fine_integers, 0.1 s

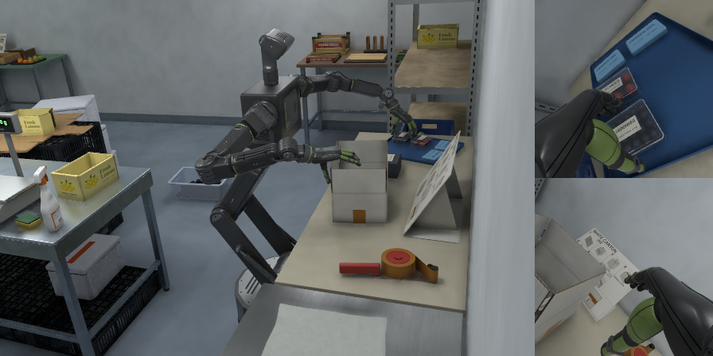R 402 -364 1065, 43 25 -87, 75 43 50, 96, tips 15 -12 123, 21 106 124, 4 106 125, -12 107 121, -28 104 102. L 486 586 842, -5 1 -100, -97 25 5, 88, tips 15 4 124, 21 -98 125, 4 -98 125, -13 -99 122, -28 -99 105. Base. Camera 810 -1993 1845, -36 83 -42, 93 35 -9
40225,-36358,106504,14145,24243,6498,9600,1533,-1214,12289,2087,10631,12398,420,10605,12525,-1224,10726,12126,-2806,10433,10224,48630,58632,84207,19007,-24542,-566,8764,1500,449,12425,2113,-9845,12533,381,-9786,12515,-1259,-9895,12180,-2796,-9866,10528,0,0,0

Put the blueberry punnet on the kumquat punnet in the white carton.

40210,-36370,106508,14150,24243,6516,9581,1459,-1221,12295,2109,10573,12433,399,10624,12487,-1221,10711,12129,-2801,10433,10243,48683,58572,82530,19025,-24567,-557,8797,1509,430,12429,2107,-9840,12536,384,-9795,12514,-1253,-9937,12174,-2792,-9917,10565,-2,-8,4
